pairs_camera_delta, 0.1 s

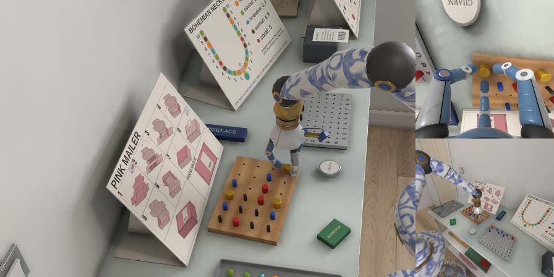R 215 69 1604, 9 73 68, -69 54 -49, 34, tips 0 -25 146, 22 13 146, -22 12 147. Camera 2017, -10 -73 -67

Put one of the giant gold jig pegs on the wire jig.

position x=+1 y=+5 z=+5 grip=-7 thumb thumb_x=+0 thumb_y=+4 thumb_z=+0 index index_x=-4 index_y=-2 index_z=+0 middle middle_x=+5 middle_y=-3 middle_z=+0
